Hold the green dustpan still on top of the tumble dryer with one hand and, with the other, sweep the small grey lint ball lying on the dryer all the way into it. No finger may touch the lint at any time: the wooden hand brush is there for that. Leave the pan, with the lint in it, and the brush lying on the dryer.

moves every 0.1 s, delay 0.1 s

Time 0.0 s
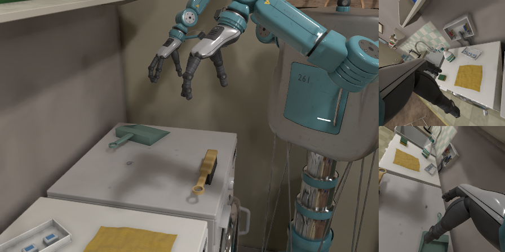C522 R482581566500600500423500436096t515488623i521606624m504606625e545485612 L511553445500600500577500564096t515512623i521394624m504394625e590538436

hold
R500503500 L500503500e499506501
R500509500e499505495 L500509500e496516503
R500517500e498512492 L499517500e494528504
R499524499e497517492 L499525499e493535504
R499527499e496521494 L499528499e494537503
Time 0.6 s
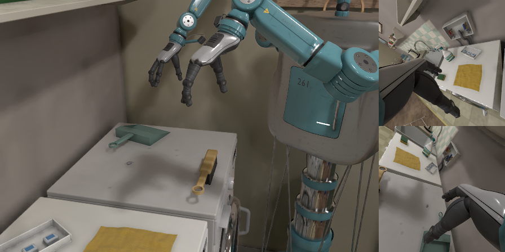C522 R482588566500600500423500436096t515488623i521606624m504606625e544490609 L510560445500600500577500564096t515512623i521394624m504394625e588549437

R500525500e497521496 L500526500e494534502
R500523500e498520497 L500523500e494531502
R500520500e500519497 L500520500e494527502
R500520500e501519497 L500520500e494527502
R500521500e500520497 L500521501e494529502
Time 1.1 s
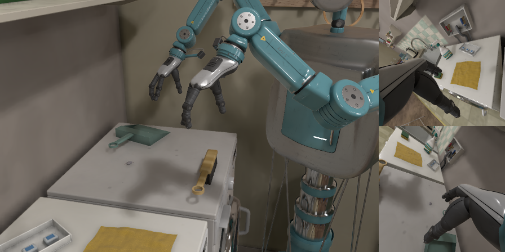C522 R482599566500600500423500436096t515488623i521606624m504606625e543498608 L510571444500600500577500564096t515512623i521394624m504394625e586562438

R500520500e501519497 L501520500e493529503
R500515501e505516495 L500514500e492525505
R501507501e505508495 L501506501e493516506
Le496506504
hold
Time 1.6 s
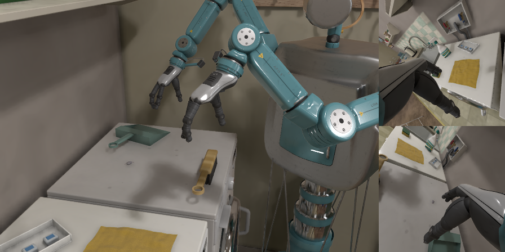C522 R482606566500600500423500436096t515488623i521606624m504606625e544507606 L510578445500600500577500564096t515512623i521394624m504394625e582576440

hold
hold
hold
R499500500
R493501500498503501500 L500500500
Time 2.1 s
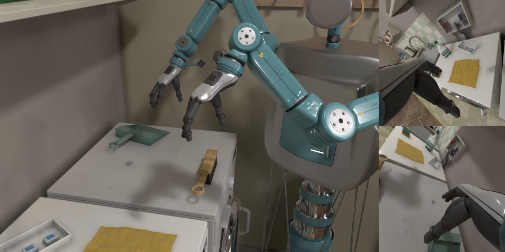C522 R482606567500600500423500436096t515488623i521606624m504606625e544507605 L511578445500600500577500564096t515512623i521394624m504394625e582576440

R480503500496509504500
R466506503493515506500
R457512508492521506500e479529521
R456519515493526503500e477536523
R463528520495529498500e477540521
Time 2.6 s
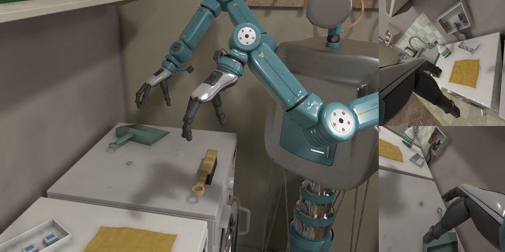C522 R467609568491599491410488458096t515488623i521606624m504606625e538514611 L511578445500600500577500564096t515512623i521394624m504394625e582576440

R474534520497528494500e479541519
R486535517498523492500e483538515
R495529512499516492500e488529511
R499518507500509494500e493518506
R500506502500504497500
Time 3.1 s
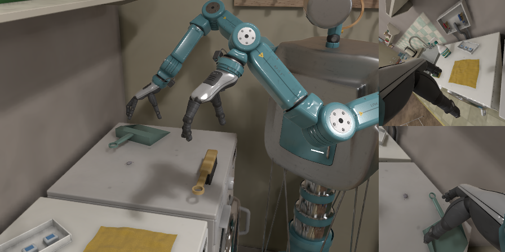C522 R458626577500599488400500497096t515488623i521606624m504606625e528534620 L510578445500600500577500564096t515512623i521394624m504394625e582576440

hold
hold
hold
R498502502500502500500t500503501i500497501m500497500
R494505503499505500500t500508501i500492501m500491500
R488510505498509501500t500512501i500489501m500488500
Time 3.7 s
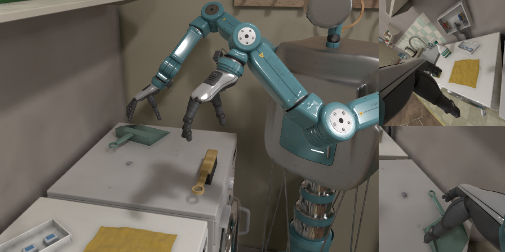C522 R457626577500599488400500500096t515489623i521604625m504605625e528535620 L511578445500600500577500564096t515512623i521394624m504394625e582576440

R484514507498513501500t500511500i500488500m500488500
R481516508498515500500t500511500i500489500m500488500
R479517509497517500500t500512500i500489500m500488500
R478518509497517501500t500504500i500499500m500499500
R479518509498517502500t500513500i500493500m500497500
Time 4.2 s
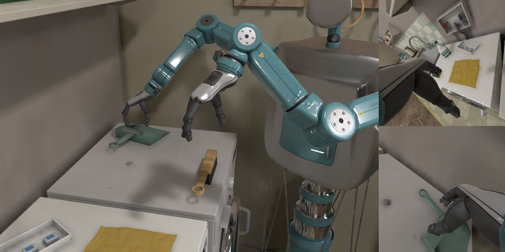C522 R448634581496599484403501526063t515507624i521586626m504586625e523547621 L510578445500600500577500564096t515512623i521394624m504394625e582576440

R480517509498516502500t500503500i500497500m500496500
R482515508498515501500t500504500m500495500
R487511506498511501500t500502500i500498500m500499500
R492507504499507501500t501513498i500492499m500497499
R496503502t500499500i500499500m500498500
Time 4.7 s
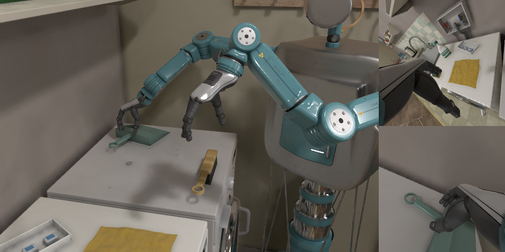C522 R439642585490598482413500550051t515516624i521580625m504583625e519564621 L510578445500600500577500564096t515512623i521394624m504394625e582576440

R499501500500501500500
hold
Rt500497500
hold
R500502500t500505500i500495500m500495500
R500506500
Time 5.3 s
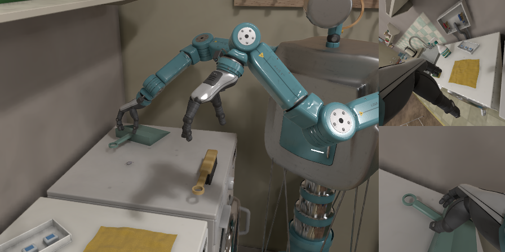C522 R438642585490598482414500550053t515513624i521581626m504581625e519565621 L510578445500600500577500564096t515512623i521394624m504394625e582576440

R499512501t500505500i500495500m500495500
R498517501t500504500i500494500m500495500
R499518501t500504500i500494500m500495500
R499514501t500504500i500494500m500495500
R500507501t500504500i500494500m500495500
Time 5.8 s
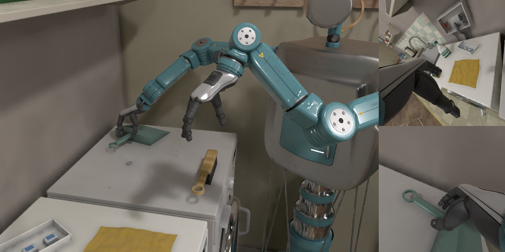C522 R438649586490598482414500550038t515519624i521572626m504573625e519571620 L510578445500600500577500564096t515512623i521394624m504394625e582576440

R500503500t500504500i500494500m500495500
Rt500504500i500494500m500495500
Rt500504500i500494500m500495500
Rt500505500i500494500m500495500
Rt500505500i500494500m500495500
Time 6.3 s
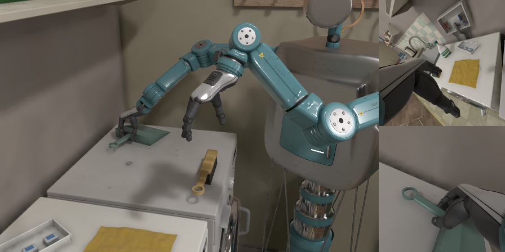C522 R438650586490598482414500550024t516525624i521563626m504565625e519572620 L510578445500600500577500564096t515512623i521394624m504394625e582576440

Rt499500500i500498500m500495500
Ri500499499m500495500
Rt500508498i500494498m500499499
Rt501519495i499488496m500497498
Rt503527491i499484494m500495496
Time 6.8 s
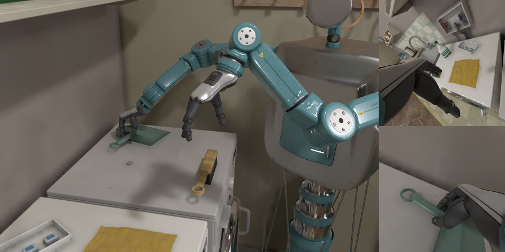C522 R438650586490598482414500550020t515526624i521560626m504561625e519572620 L510578445500600500577500564096t515512623i521394624m504394625e582576440

Rt503527491i499483493m500493496
Rm500492497
R501499500i499482493
R505499499500501500500
R510499497501502500500
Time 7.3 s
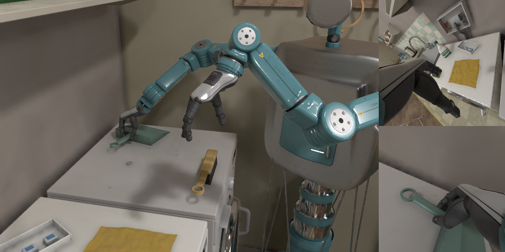C522 R438650586490598482414500550018t515527624i521560625m504561625e519571620 L510578445500600500577500564096t515512623i521394624m504394625e582576440

R520499493501503499500
R528498491502503499500
R534497494502500499500
R537498497502497499500
R540498500501497498500
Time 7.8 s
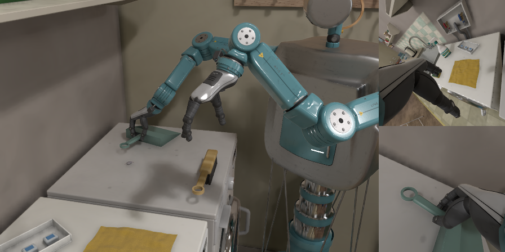C522 R453649583490598485414499552018t515527624i521560625m504561625e520561621 L510578445500600500577500564096t515512623i521394624m504394625e582576440

R542499499500498499500
R542499492500499499500
R541500483500499499500
R536500473501497499500
R530500465500495500500
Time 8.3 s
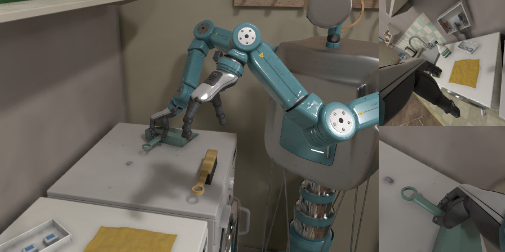C522 R474649576492599486413500549018t515527624i521560625m504561625e521554622 L511578445500600500577500564096t515512623i521394624m504394625e582576440

R523500459500492500500
R519500457500490499500
R514500455500489499500
R510500454500488500500
R507500453500486500500
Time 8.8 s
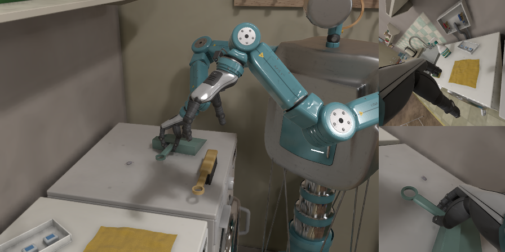C522 R483649556494599485406500535018t515527624i521560625m504561625e519569621 L510578445500600500577500564096t515512623i521394624m504394625e582576440

R504500452500485500500
R501500452500484500500
R499500452500483500500
R497500452500482500500
R495500453499482500500
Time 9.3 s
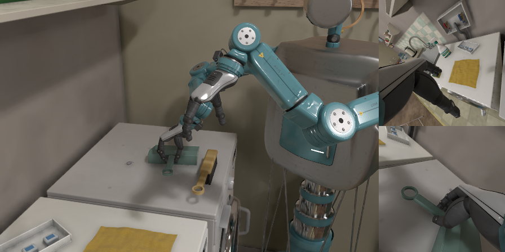C522 R484649531499599484400500507018t515527624i521560625m504561625e517593611 L510578445500600500577500564096t515512623i521394624m504394625e582576440

R494499456499482500500
R493500459499483500500
R493500464499484500500
R492500469498486500500
R492501471498487500500
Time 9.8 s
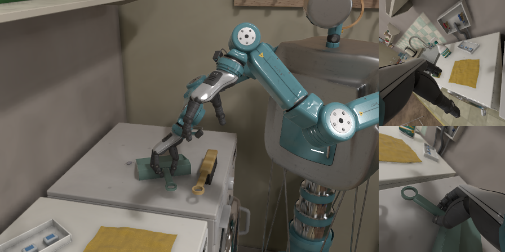C522 R481649509504599483403500477018t515527624i521560625m504561625e514603597 L510578445500600500577500564096t515512623i521394624m504394625e582576440

R492501472498487499500
R492500473498487499500
R492500475498488500500
R494500481499491500500
R497500488499495500500e496498492
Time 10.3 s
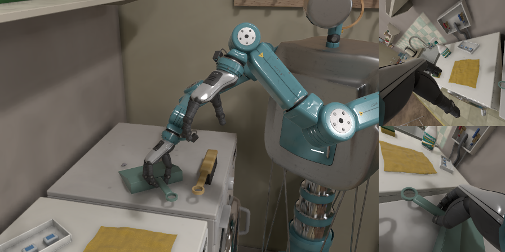C522 R477650495509598482410500455018t515527624i521560625m504561625e511605588 L510578445500600500577500564096t515512623i521394624m504394625e582576440

R499500495499498500500
R499500499500499500500
hold
hold
hold
R501501500t502513497i500491497m500496498
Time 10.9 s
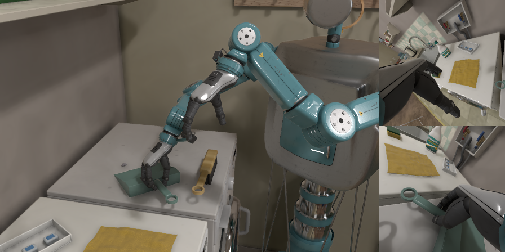C522 R476650493510598482412500452018t515527624i521560625m504561625e510605586 L510578445500600500577500564096t515512623i521394624m504394625e582576440

Rt501500500i500499500m500499500
R500501500t500499500i500501500m500501500
Rt500499500i500502500m500502500
R500498501t500499500i500502500m500503500
R500494501t500498500i500503500m500503500
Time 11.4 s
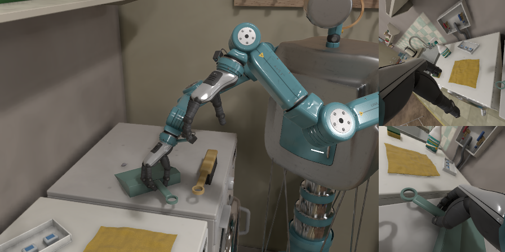C522 R477650493510598482412500452023t515525625i521563626m504563625e510605586 L510578445500600500577500564096t515512623i521394624m504394625e582576440

R501484501500501500500t500493500i500511500m500509500
R504477502501502501500t500489500i500515500m500514500
R512478508503506502500t500485500i500518500m500515500
R520484513505510502500t500485500i500516500m500516500
R528492518507513502500t500491500m500512500
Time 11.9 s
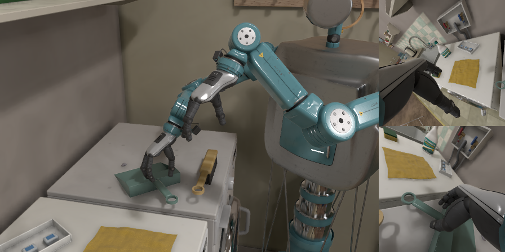C522 R481641497506599485408500460056t515510625i521582626m504580626e509603587 L510578445500600500577500564096t515512623i521394624m504394625e582576440

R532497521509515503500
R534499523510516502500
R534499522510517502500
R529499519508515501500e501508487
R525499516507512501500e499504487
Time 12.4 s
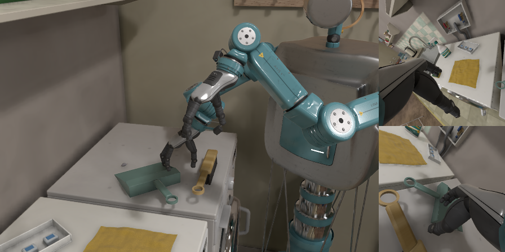C522 R496640507500600498401500484067t515506625i521587626m504588626e511606584 L510578445500600500577500564096t515512623i521394624m504394625e582576440

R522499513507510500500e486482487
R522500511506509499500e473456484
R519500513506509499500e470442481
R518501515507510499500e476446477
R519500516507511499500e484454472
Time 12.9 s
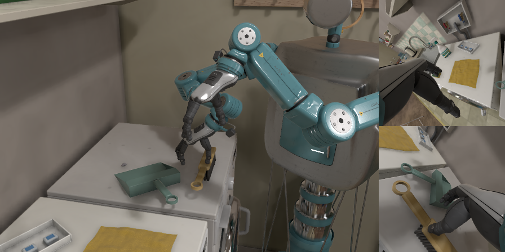C522 R507639514500600508400500502067t515506625i521587626m504588626e502593577 L510578445500600500577500564096t515512623i521394624m504394625e582576440

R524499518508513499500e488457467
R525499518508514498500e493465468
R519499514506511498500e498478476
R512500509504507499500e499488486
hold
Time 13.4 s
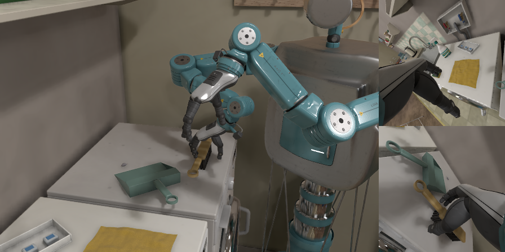C522 R518639523504598519402500522067t515506625i521587626m504588626e497574563 L511578445500600500577500564096t515512623i521394624m504394625e582576440

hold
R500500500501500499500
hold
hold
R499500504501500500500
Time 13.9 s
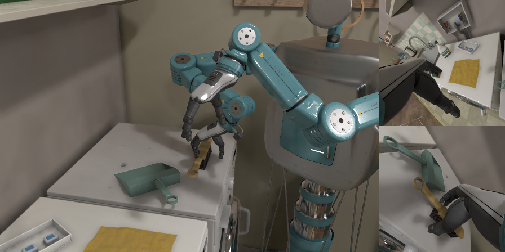C522 R519639524505598521403500524067t515506625i521587626m504588626e497573561 L510578445500600500577500564096t515512623i521394624m504394625e582576440

R498500511503500499500e499492505
R495500521506500498500e498483510
R492499529509500498500e498477513
R491499533510500498500e499476515
R492499532510500497500e500482517
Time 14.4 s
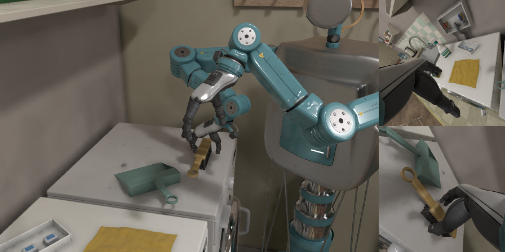C522 R516639534507595530403500524067t515506625i521587626m504588626e496567565 L510578445500600500577500564096t515512623i521394624m504394625e582576440

R494499525508500498500e501492514
R496500516506500499500e500497509
R498500507
hold
hold
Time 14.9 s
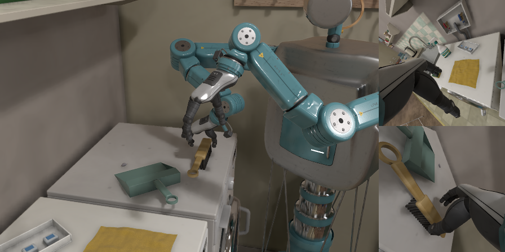C522 R514638543510591540403500524067t515506625i521587626m504588626e496562571 L510578445500600500577500564096t515512623i521394624m504394625e582576440

R500504500t500502500i500499500m501497500
R500508501t500504500i500497500m501495500
R500514501m500495500
R500518501t500504500i500497500m500495500
R500517501t500503500i500497500m500495500
R500511500t500503500i500496500m500495500
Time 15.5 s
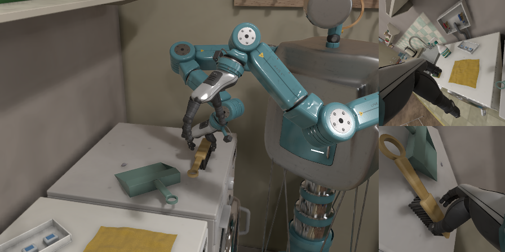C522 R514645544510591540403500524058t515510625i521584626m504582626e496567569 L510578445500600500577500564096t515512623i521394624m504394625e582576440

R500505500t500503500m500495500
Rt500504500i500496500m500494500
Rt500504500i500495500m500494500
Rt500504500i500495500m500494500
Rt500504500i500494500m500494500
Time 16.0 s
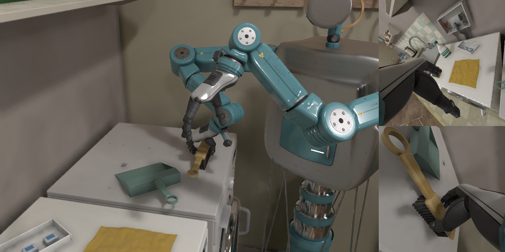C522 R514647544509591540403500524047t515514625i521579626m504574626e496567569 L510578445500600500577500564096t515512623i521394624m504394625e582576440

Rt500504500i500493500m500500499
Rt500505500i500493500
Rt500501500i500493500
Ri500498499m500500501
Rt500509498i500493498m500497500
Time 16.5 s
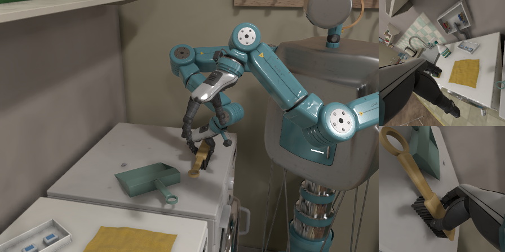C522 R514647544509591540403500524038t515518625i521570626m504573625e496567569 L511578445500600500577500564096t515512623i521394624m504394625e582576440

Rt501519496i500489497m500494499
Rt502525494i499485496m500492498
Rt502523495i499485496m500494498
R500498500i499483496m500493498 L499502501t500495501i500505501m500506500
R500494500 L497507504501501501500t500489501i500511501m500511500e502502497
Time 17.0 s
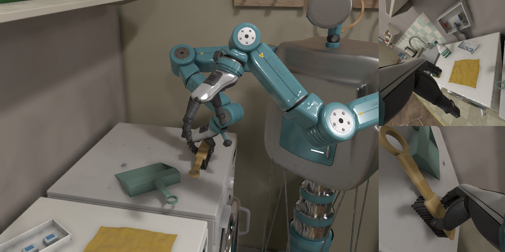C522 R514647544509591540403500524034t515520624i521570625m504571625e496567569 L510578445500600500577500564096t515512623i521394624m504394625e582576440

R497487500t502523494 L494516509503502502500t500489501i500512501m500512500e504506494
R491479501500502500500 L490527515505502504500t500487500i500512500m500512500e506511493
R480473502500506501500 L486535520506503505500t500488500i500511500m500512500e507514493
R468472504501510501500 L484539522507503506500t500488500i500511500m500512500e507512492
R459475506501513501500 L484541523508503506500i500504500m500503500e507510492
